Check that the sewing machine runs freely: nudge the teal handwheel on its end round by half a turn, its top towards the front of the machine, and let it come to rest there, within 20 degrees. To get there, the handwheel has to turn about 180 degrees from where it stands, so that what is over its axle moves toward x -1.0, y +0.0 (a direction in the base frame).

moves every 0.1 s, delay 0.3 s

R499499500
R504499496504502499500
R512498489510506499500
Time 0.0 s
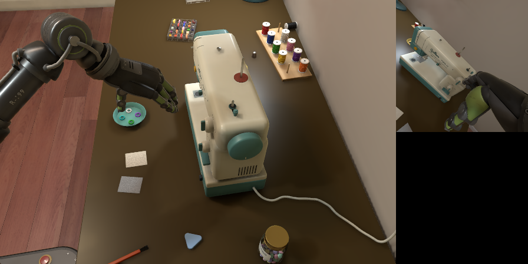C549 R472624375500600500598500519083t516498613i525600610m507602614r489602610l471598591e399616321

R519496481515508498500
R523497478516509498500
R524498478517510498500
R525498478517510498500
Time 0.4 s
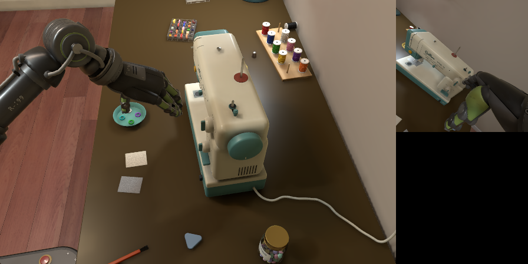C549 R476623372502599512599497512083t516498613i525600610m507602614r489602610l471598591e398613314

R525499478517510498500
R526500479517510498500
R526501480517509498500
R526502481517509497500
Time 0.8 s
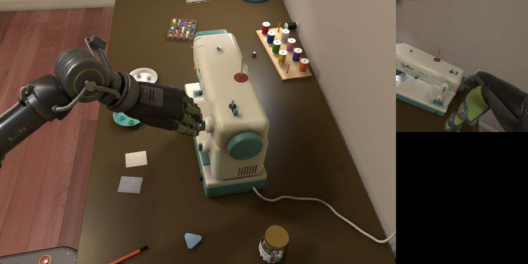C549 R487623363507593535600494496083t516498613i525600610m507602614r489602610l471598591e399611304

R525503482516510497500
R525504483516510498500
R525505484517510498500
R526506485517510498500
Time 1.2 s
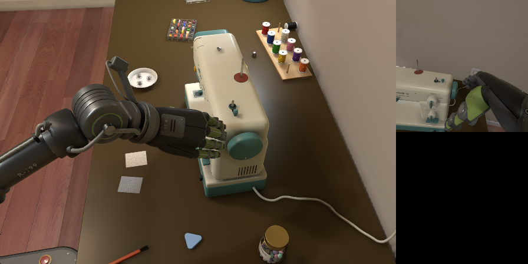C549 R499623355516582555598494481083t516498613i525600610m507602614r489602610l471598591e401612296

R525507487517510498500
R526509489517510498500
R525511492516510497500
R525512494516510497500
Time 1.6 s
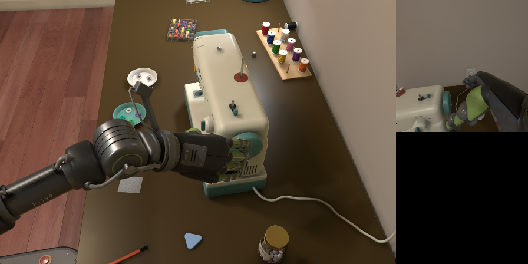C549 R511626349527565571594498466083t516498613i525600610m507602614r489602610l471598591e404614293

R523513497517510498500
R521515500517509498500
R516513502514508498500
R511509502509506498500
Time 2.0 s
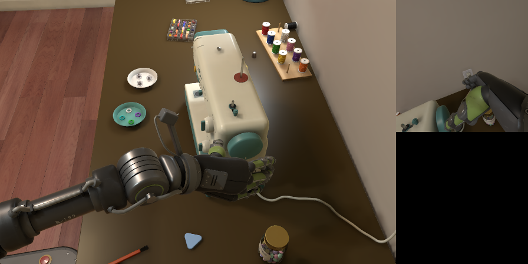C549 R522631346539546580588506454083t516498613i525600610m507602614r489602610l471598591e408618293

R505504502505504499500
hold
hold
hold
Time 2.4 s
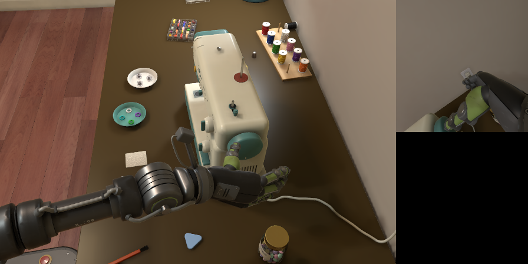C549 R528635347547533582584511447083t516498613i525600610m507602614r489602610l471598591e411620297

hold
hold
R498498502
hold
R498499502
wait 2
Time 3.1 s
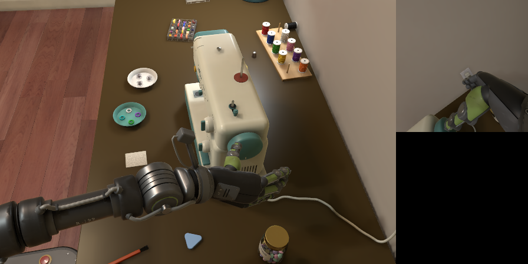C549 R527635347547533582584512447083t516498613i525600610m507602614r489602610l471598591e410619297

R511502518
R521507534
R517518532
R505520516500499499500
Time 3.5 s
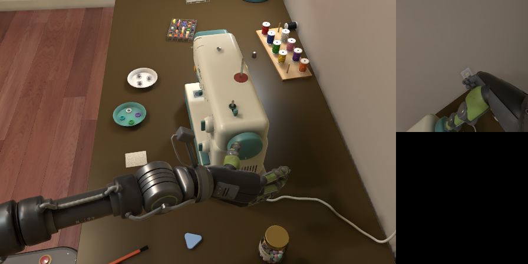C549 R529635349547532582584511447083t516498613i525600610m507602614r489602610l471598591e412621300

R493512503497499496500
R488509501493498494500
R486509502490497493500t492500500
R488511502489496493500
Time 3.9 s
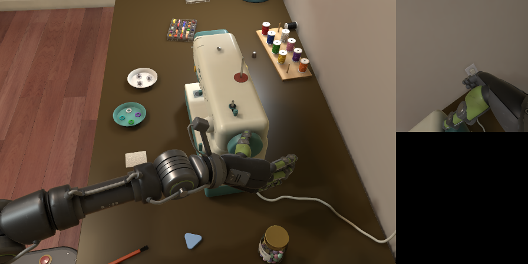C549 R532640357547532582585510448083t523498614i525600610m507602614r489602610l471598591e416627306

R491514503490497492500t489500499
R495516504490497492500t488502499
R498518506489497492500t489505500
R503516506490498492500t493509501
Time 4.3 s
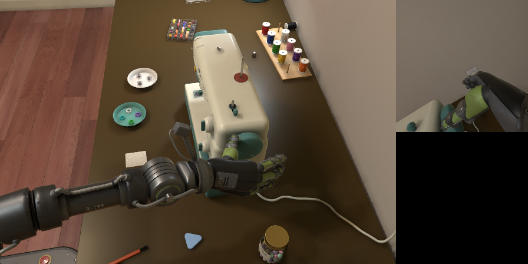C549 R527641356547536581587494452083t521494613i525600610m507602614r489602610l471598591e411621305

R506514505490498491500t497512502
R508511505491498491500t501513503e504509516
R511508504491498492500t504514504e507512515
R512506504492498492500t506515504e508512511
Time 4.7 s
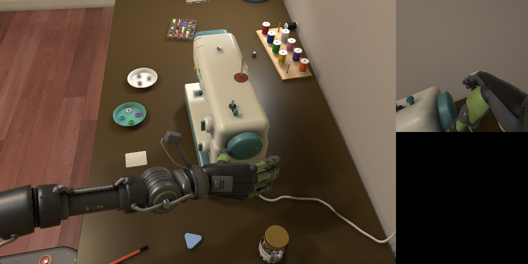C549 R526648358547542578588478458083t508490610i525600610m507602614r489602610l471598591e411622308

R504511501495499494500t508515504e504507510
R496515497t509515504e498501510
R494511496t508512503e496499507
Rt503500500e498500503
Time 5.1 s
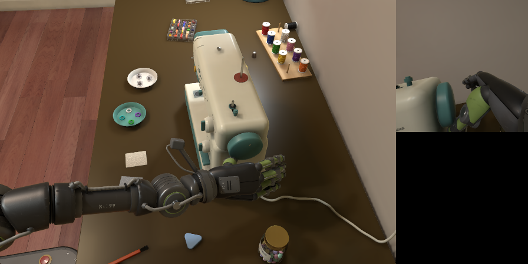C549 R530653360549545575587465464083t510497612i525600610m507602614r489602610l471598591e414626312

R498500500t500493499
Rt499491499
R498499498t499493499
R494497484
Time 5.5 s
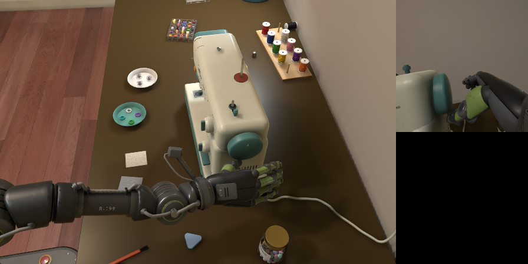C549 R529656359549545575586465464080t517505614i525600610m507602614r489602610l471598591e413626314

R490494470
R487488464
R488486467
R492490480
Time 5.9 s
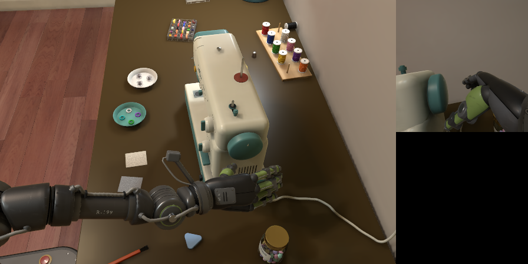C549 R527655352550545574586465464083t516498614i525600610m507602614r489602610l471598591e411622310

R497496493
hold
hold
hold
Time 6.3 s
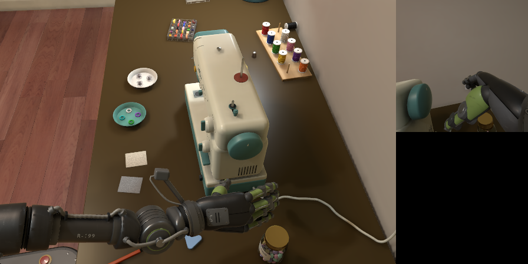C549 R524652343549545574586465464083t516498613i525600610m507602614r489602610l471598591e408618302

hold
hold
hold
hold
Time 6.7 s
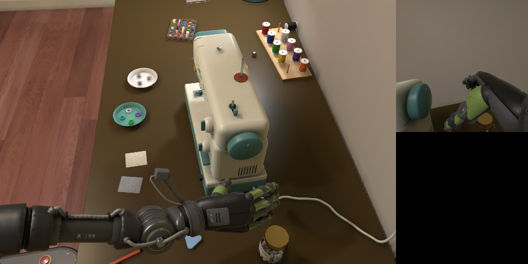C549 R524652343549545574586465464083t516498613i525600610m507602614r489602610l471598591e408618301

hold
hold
hold
hold
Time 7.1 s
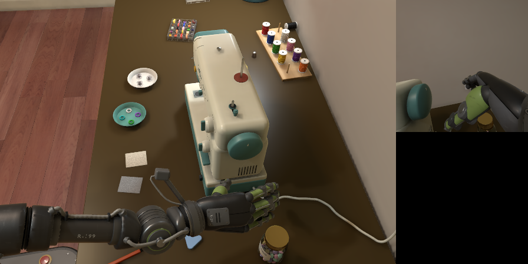C549 R524652343549545574586465464083t516498613i525600610m507602614r489602610l471598591e408618301

done
